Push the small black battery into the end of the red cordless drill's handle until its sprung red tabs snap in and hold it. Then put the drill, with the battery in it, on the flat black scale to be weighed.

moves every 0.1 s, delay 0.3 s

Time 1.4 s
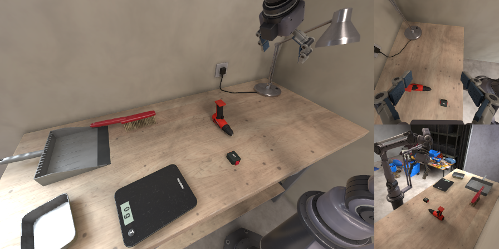C542 R567536363553577534551503414106

hold
R499504498500498500500
R497509496500495500494
R494519491501489499500
R491530485502483499495
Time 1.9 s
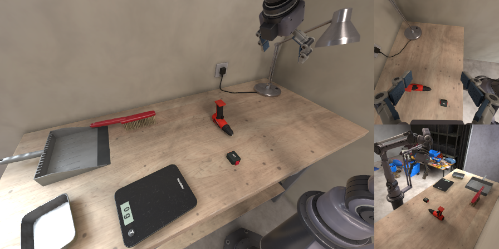C542 R567536363553577534551503414106

R488538481502478499500
R487543479501475499495
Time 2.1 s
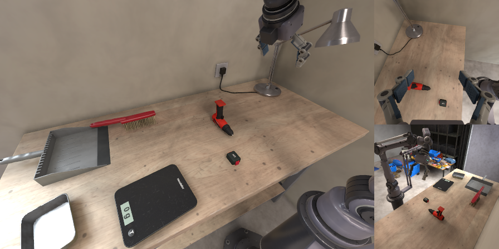C542 R566539362552577537556503417100

R486545477501474499500
R486546476502473500495
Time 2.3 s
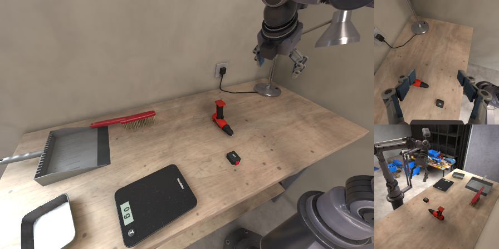C542 R564546358546576546567503426095

R486546477502474500500
R486547477501474499495
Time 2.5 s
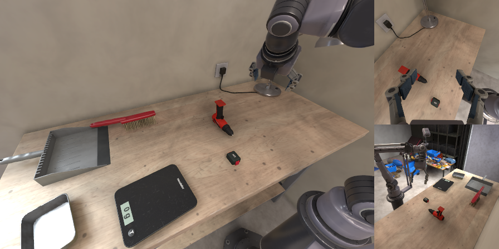C542 R561556354538575555580503440090

R485545477501474499500
R485545476501474499496
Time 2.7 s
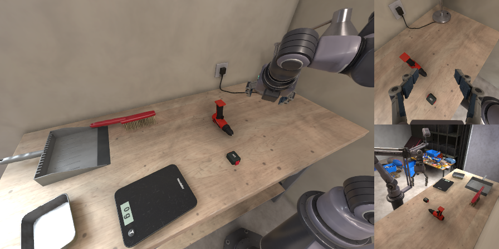C542 R558566348526573563591504458084

R485546476501474499500
R485546476501473499495
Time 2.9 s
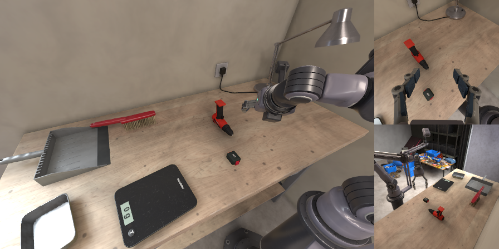C542 R555576344514572568597503476079

R486544477501475499500
R488540479501477499500
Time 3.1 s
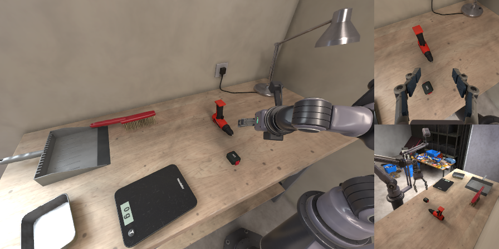C542 R551589337498571570600502501074

R490532483500481500500
R493522488500487500500
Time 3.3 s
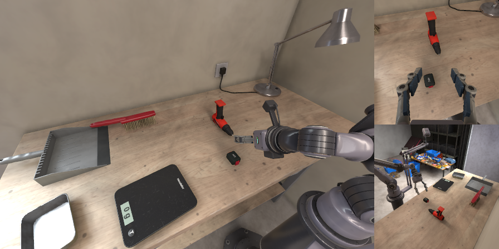C542 R549596333488570570599501516069

R496511494500494500500
R498504498
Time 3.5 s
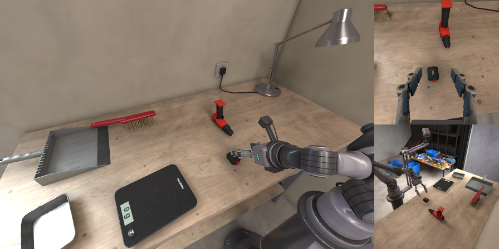C542 R546604329477569568595500532069

hold
hold
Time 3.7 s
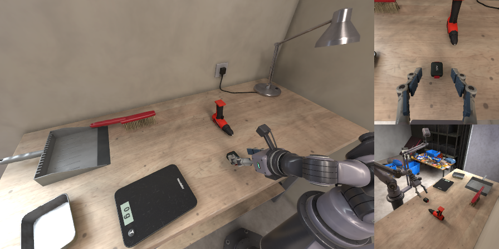C542 R545608327471569566592500540069

hold
R500503502
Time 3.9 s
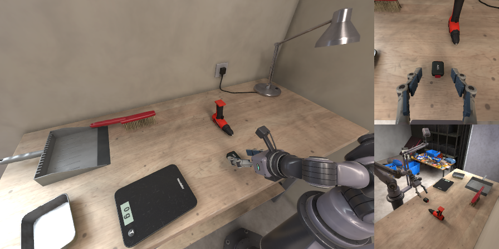C542 R544609327471569566592500540069

R499507505
R497512509
R496517512
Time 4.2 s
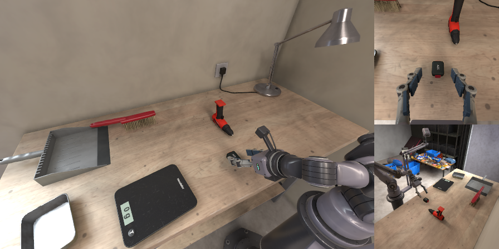C542 R545609327471569566592500540069

R496517511
R497515509
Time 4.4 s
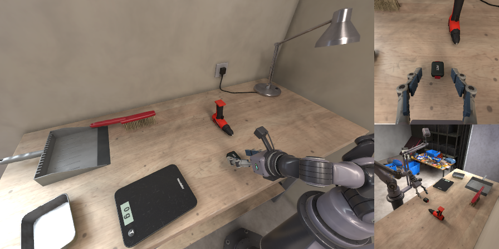C542 R544611328471569566592500540069

R497512506
R498509504
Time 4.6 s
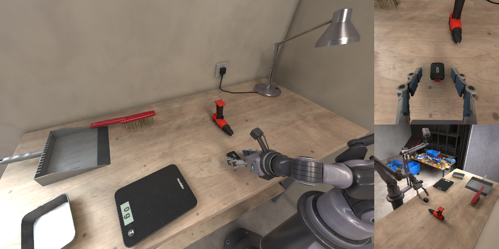C542 R543615331471569566592500540069

R499505502
hold
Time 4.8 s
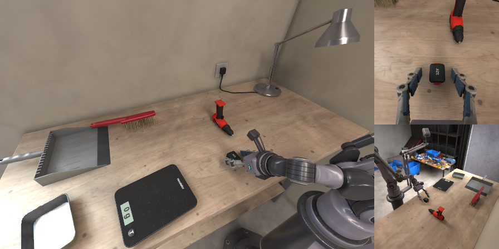C542 R543618333471569566592500540069

hold
R500500500500500499460
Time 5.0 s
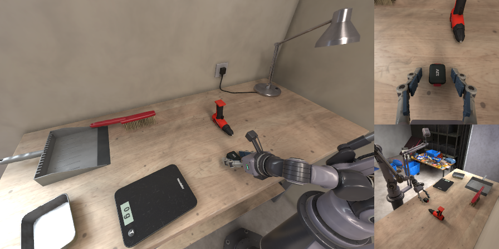C542 R543619333471569566592500540069

R500500500500500500460
R500499500500500500460
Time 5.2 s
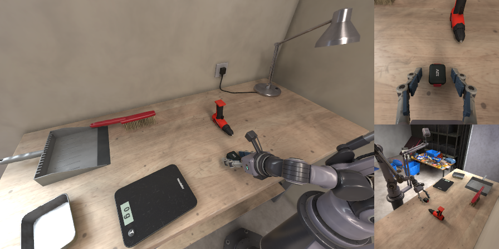C542 R543619333471569566592500540069

R500500500500500500460
R500500500500499500490
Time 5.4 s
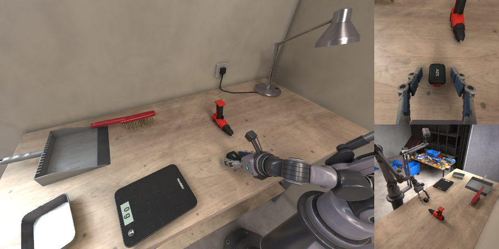C542 R543619333471569566592500540050

R500500500500500500490
R500500500500500500490
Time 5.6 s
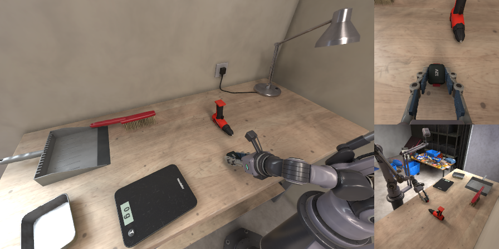C542 R543619333472569566592500540037

hold
hold
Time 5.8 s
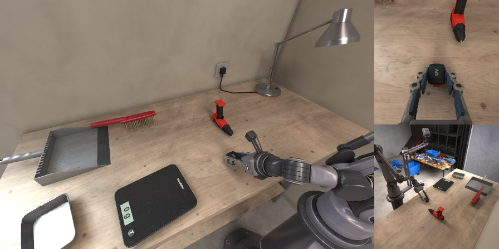C542 R543619333471569566592500540037

hold
hold
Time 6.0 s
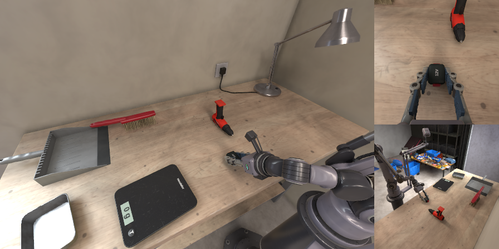C542 R543619333471569566592500540037

R500493502
R500486504
R501478507
R500471510
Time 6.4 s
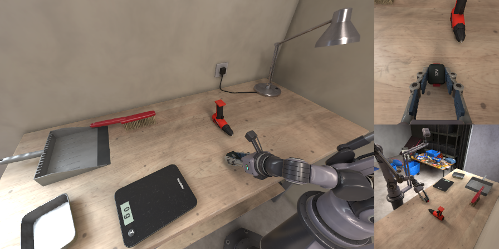C542 R543619333471569566592500540037

R501466514
R500461523
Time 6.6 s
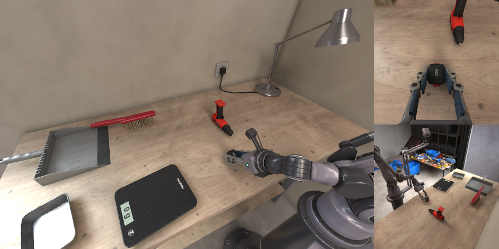C542 R543617334471570566592500540037

R500461533
R500466541502500501500
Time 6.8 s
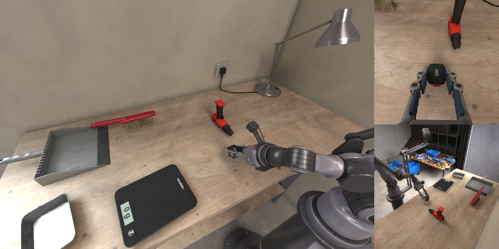C542 R542611336471570565592500540037

R500473546
R500478550502500500500
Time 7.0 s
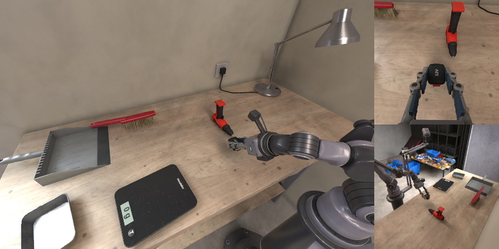C542 R542603341471570565592500540037

R500482550
R499485546
